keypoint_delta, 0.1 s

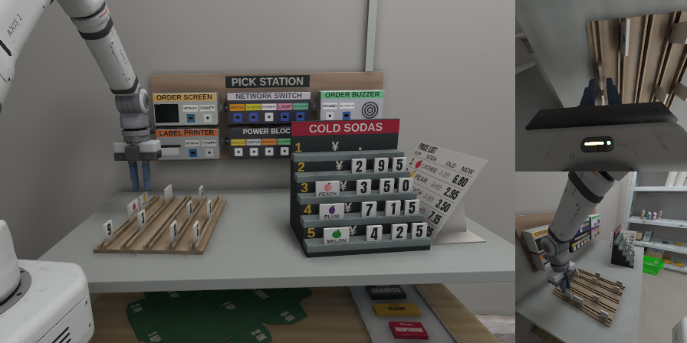R -318 256 893, 0 100 0, 100 0 -6, 19. Camera 337, 0 24 97, 100 1 0

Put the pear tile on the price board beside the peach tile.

R501500500499500500499500500
